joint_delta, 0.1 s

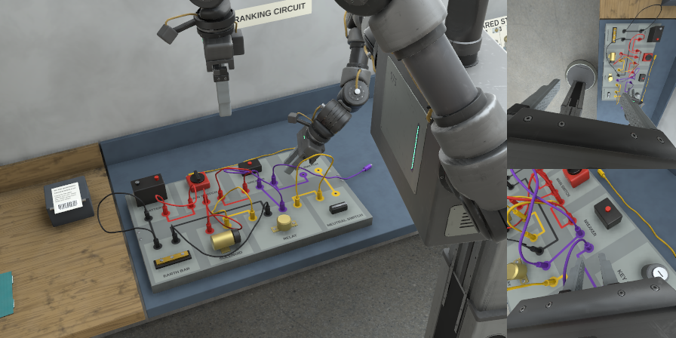R joints -37 76 -40 127 34 -41 62, 271 -459 91, 60 -8 -80, -12 -99 1, 28. L joints 153 -16 -129 81 -31 67 -157, 450 -80 590, 0 0 -100, 0 -100 0, 110. Torso joints 933. Base. Camera 470 828 1135, -6 -78 -63, -99 12 -5

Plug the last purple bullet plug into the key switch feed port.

R500607496558382447664500 L498499498497501501499500 B500500500
